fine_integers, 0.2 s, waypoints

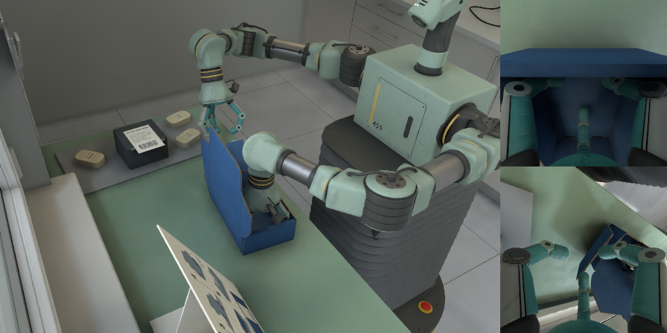R 461 -268 110, 5 42 -91, 11 90 42, 48, tips 0 -32 132, 28 16 133, -28 16 133. L 504 -2 13, 0 0 -100, 92 39 -1, 64, tips 0 38 141, 35 -20 142, -35 -20 142. Base. Camera 955 638 839, -43 -65 -63, -85 52 4
46073,-26756,10951,1819,30379,6737,4829,0,-3234,13244,2779,1608,13304,-2759,1620,13311,50430,-250,1263,-17360,-26167,80,6376,0,3826,14130,3530,-2022,14173,-3528,-2029,14175,0,0,0

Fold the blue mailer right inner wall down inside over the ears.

46158,-26865,10847,1838,30391,6748,4869,0,-3233,13241,2730,1573,13290,-2723,1558,13322,50260,-210,37,-17297,-26226,6,6613,0,3799,14127,3663,-2920,14466,-3331,-1832,14276,-2,-3,-3
